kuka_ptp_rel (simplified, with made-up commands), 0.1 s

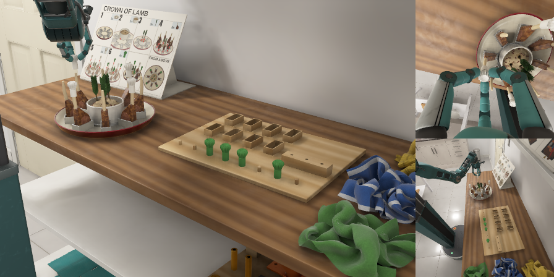R joints -49 41 73 18 -77 154, 431 450 1048, 1 1 -100, -24 -97 -1, 20, tips 0 -19 152, 15 9 152, -16 9 152. Torso joints 806. Base. Camera -402 -833 1415, 68 61 -40, 66 -75 -1

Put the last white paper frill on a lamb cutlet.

PTP_REL {A1 0.03, A2 0.15, A3 -0.37, A4 0.11, A5 -0.01, A6 0.01}
GRIP(4.6)
